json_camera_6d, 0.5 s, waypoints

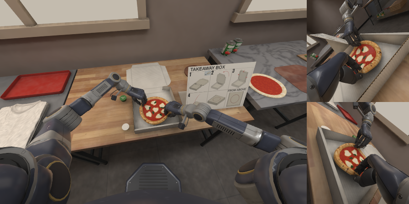R 89 78 687, -16 46 87, -75 -64 20, 5, tips 15 35 124, 21 55 126, 4 56 126, -13 56 121, -28 49 109. L -77 15 734, 22 61 76, -96 -2 29, 3, tips 15 -36 125, 22 -54 127, 4 -54 126, -12 -47 121, -28 -48 109. Base. Head 0 54. Camera 649, 0 -59 -81
{"right": {"position": [0.089, 0.078, 0.687], "rotation": [-0.645, 0.619, -0.447, -0.746, -0.636, 0.195], "gripper": 0.005, "thumb": [0.015, 0.035, 0.124], "index": [0.021, 0.055, 0.126], "middle": [0.004, 0.056, 0.126], "ring": [-0.013, 0.056, 0.121], "little": [-0.028, 0.049, 0.109]}, "left": {"position": [-0.077, 0.015, 0.734], "rotation": [-0.194, 0.793, -0.578, -0.957, -0.023, 0.289], "gripper": 0.003, "thumb": [0.015, -0.036, 0.125], "index": [0.022, -0.054, 0.127], "middle": [0.004, -0.054, 0.126], "ring": [-0.012, -0.047, 0.121], "little": [-0.028, -0.048, 0.109]}, "base": [0.000, 0.000, 0.000], "head": [0.001, 0.941]}

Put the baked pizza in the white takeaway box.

{"right": {"position": [0.090, 0.085, 0.694], "rotation": [-0.645, 0.620, -0.447, -0.747, -0.635, 0.197], "gripper": 0.000, "thumb": [0.016, 0.045, 0.122], "index": [0.021, 0.048, 0.124], "middle": [0.004, 0.052, 0.124], "ring": [-0.012, 0.056, 0.122], "little": [-0.028, 0.050, 0.109]}, "left": {"position": [-0.078, 0.019, 0.741], "rotation": [-0.197, 0.791, -0.579, -0.959, -0.032, 0.282], "gripper": 0.000, "thumb": [0.016, -0.048, 0.121], "index": [0.021, -0.046, 0.124], "middle": [0.004, -0.050, 0.124], "ring": [-0.013, -0.048, 0.122], "little": [-0.027, -0.048, 0.109]}, "base": [0.000, 0.000, 0.000], "head": [0.002, 0.941]}
